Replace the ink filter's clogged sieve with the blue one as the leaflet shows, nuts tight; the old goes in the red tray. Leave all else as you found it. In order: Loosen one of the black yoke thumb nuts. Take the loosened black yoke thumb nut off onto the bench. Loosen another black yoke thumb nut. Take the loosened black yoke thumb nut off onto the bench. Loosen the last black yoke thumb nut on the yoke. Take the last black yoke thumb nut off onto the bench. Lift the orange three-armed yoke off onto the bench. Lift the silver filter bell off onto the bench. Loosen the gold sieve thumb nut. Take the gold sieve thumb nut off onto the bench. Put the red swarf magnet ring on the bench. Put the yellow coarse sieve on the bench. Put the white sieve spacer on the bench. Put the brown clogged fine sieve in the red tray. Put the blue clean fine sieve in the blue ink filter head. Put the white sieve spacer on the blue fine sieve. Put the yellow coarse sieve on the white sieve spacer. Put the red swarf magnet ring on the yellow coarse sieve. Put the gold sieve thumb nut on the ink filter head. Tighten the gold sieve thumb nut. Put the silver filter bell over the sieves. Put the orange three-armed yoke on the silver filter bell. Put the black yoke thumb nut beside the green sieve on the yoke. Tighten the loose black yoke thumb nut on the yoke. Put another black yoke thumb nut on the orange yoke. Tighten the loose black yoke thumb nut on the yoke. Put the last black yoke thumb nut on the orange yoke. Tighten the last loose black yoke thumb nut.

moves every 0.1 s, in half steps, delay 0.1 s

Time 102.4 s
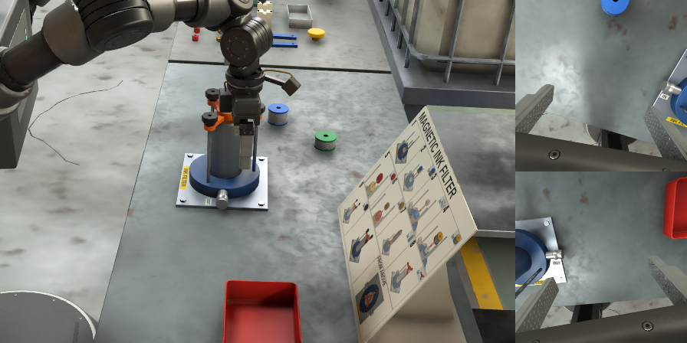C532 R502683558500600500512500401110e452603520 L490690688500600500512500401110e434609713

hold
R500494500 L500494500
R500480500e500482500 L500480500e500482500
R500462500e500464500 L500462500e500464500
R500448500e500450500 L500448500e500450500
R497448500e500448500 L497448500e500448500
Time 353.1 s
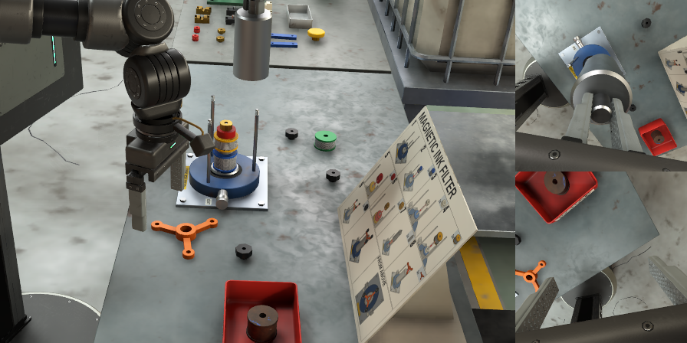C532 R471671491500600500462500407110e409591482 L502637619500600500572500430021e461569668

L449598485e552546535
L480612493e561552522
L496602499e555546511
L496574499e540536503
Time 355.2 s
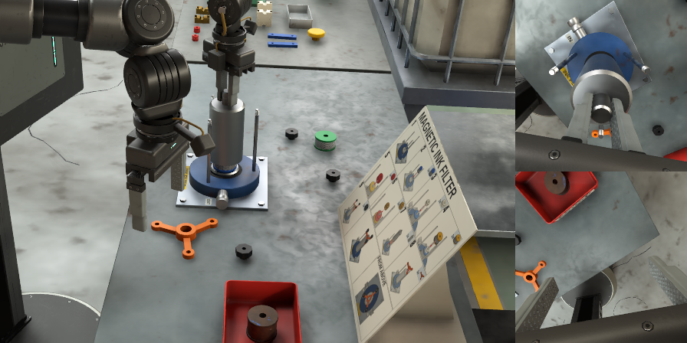C532 R471671491500600500462500408110e409591482 L493689616500600500572500430021e484592673

L497528500e512518492
L497510500e504508495
L497498500e500502500
Le499498502
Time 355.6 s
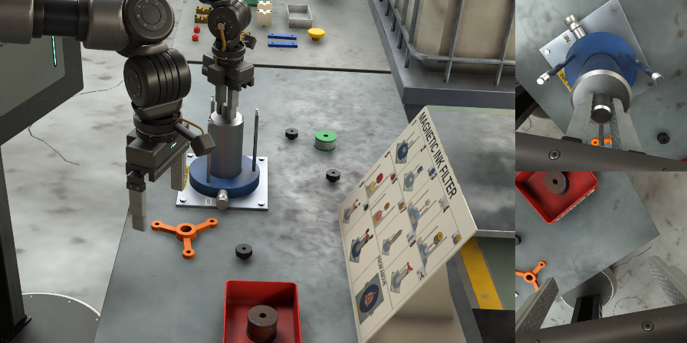C532 R471671491500600500462500407110e409591482 L493695616500600500572500430021e487597671

hold
L500502500500500500519
hold
hold
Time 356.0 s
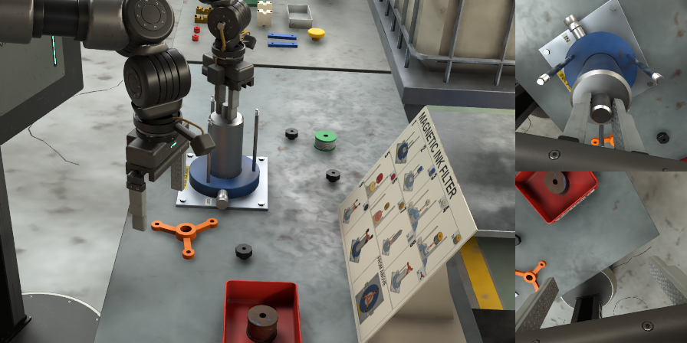C532 R471671491500600500462500407110e409591482 L493695616500600500572500430033e487597671

hold
L499496502
L499476502
L498450499
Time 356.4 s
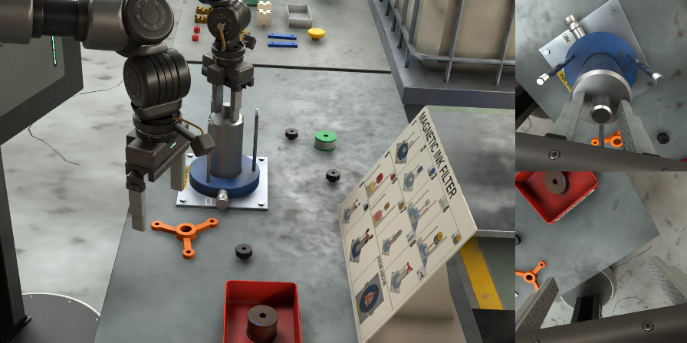C532 R471671491500600500462500407110e409591482 L493695616500600500572500430040e487597671

L500418494
L495404485500500500514e457442500
L484422457
L472458425
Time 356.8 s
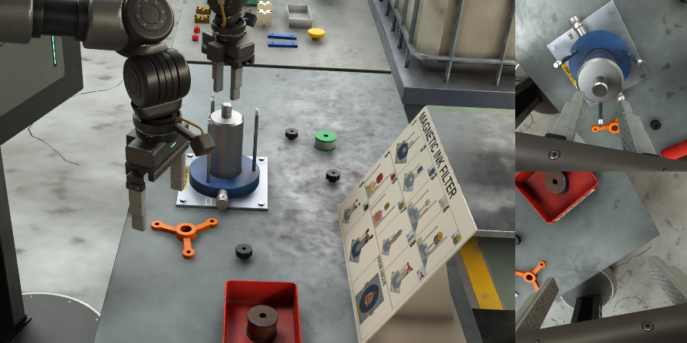C532 R471670491500600500462500407110e409591482 L493680614500600499572499430040e482590673

L465506397
L463540385
L463568385
L462580392e515544377
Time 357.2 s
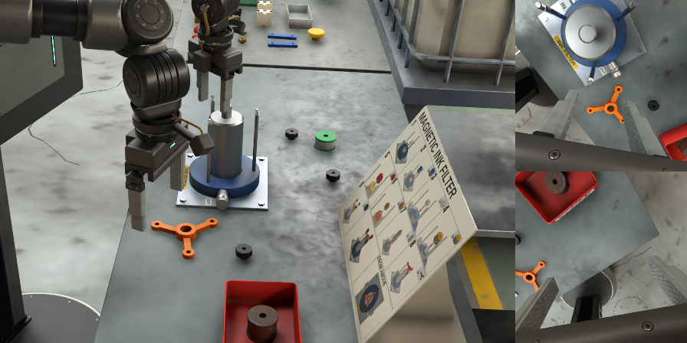C532 R471671491500600500462500408110e409591482 L486681595500600500572500430054e481587656

L465590400
L467598407
L472608414
L474616424
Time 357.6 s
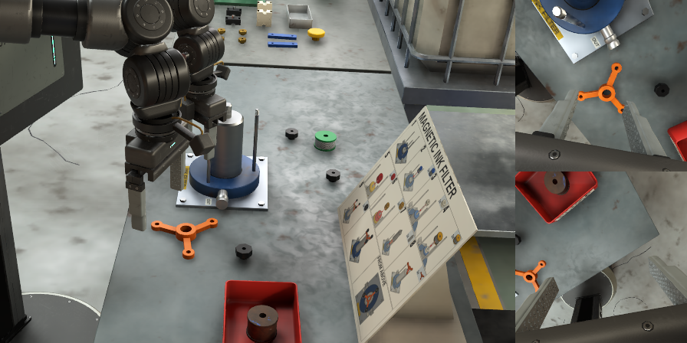C532 R471670491500600500462500407110e409591482 L480699576500600501572500430054e484597633

L480622437
L484622454
L491604474
L496578489
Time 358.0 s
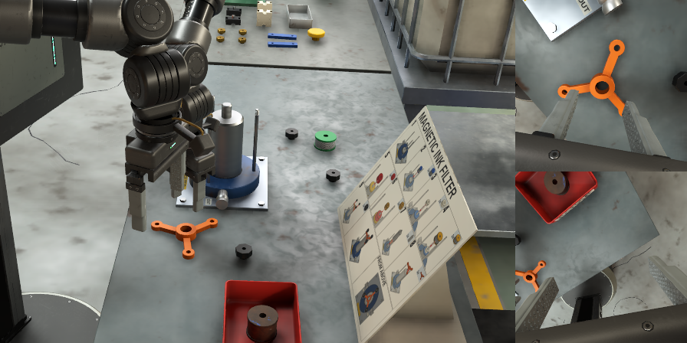C532 R471671491500600500462500407110e409591482 L476721564500600501572501430054e485615616

L500542497
L500518500
hold
hold
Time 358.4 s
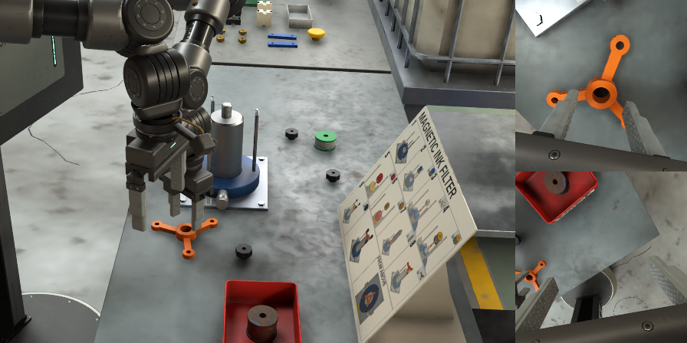C532 R471671491500600500462500407110e409591482 L476729564500600500572500430054e486623613

hold
L502512501
L502526501
L502534501e498520487
L500530500e499518492
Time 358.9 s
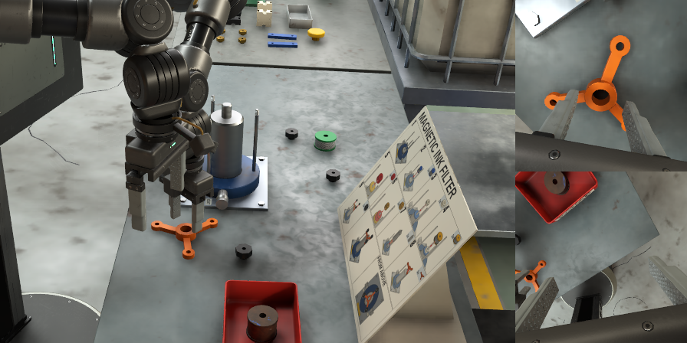C532 R471670491500600500462500407110e409591482 L476731564500600500572500430054e486625612

L500518500e500512494
L499508502500500500460
L499502502500500500460
L499500502500500500460
